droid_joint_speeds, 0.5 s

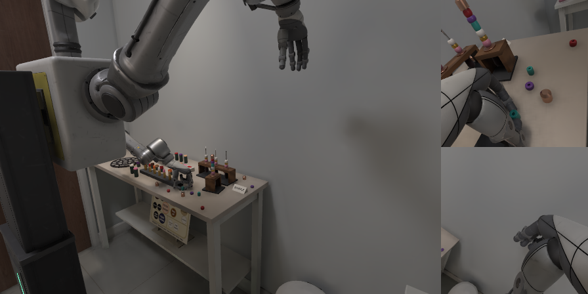R joints 25 126 -5 120 111 -59 33, 499 -455 1338, 0 0 -100, 100 0 0, 104, tips 9 -10 133, 25 112 135, 7 113 135, -11 113 131. L joints 46 45 -91 120 17 -43 63, 446 18 803, -13 -12 -98, -67 74 0, 2, tips 18 -38 122, 19 -64 123, 7 -47 74, -11 -44 65. Torso joints 782. Base. Camera -230 -766 1298, 75 60 -27, 62 -78 -2

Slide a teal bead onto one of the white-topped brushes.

[0.01, 0.00, -0.01, 0.00, 0.00, 0.00, 0.00, 0.00, 0.000, 0.000, 0.000, 0.000, 0.000, 0.000, 0.000, 0.000, 0.000, 0.000, 0.000, 0.000, 0.05, 0.03, 0.00, 0.08, 0.03, -0.04, 0.02, 1.00, 0.000, 0.005, 0.001, -0.001, -0.003, 0.001, 0.000, -0.002, -0.006, 0.000, -0.002, -0.004, 0.001, 0.000, 0.000, 0.000]
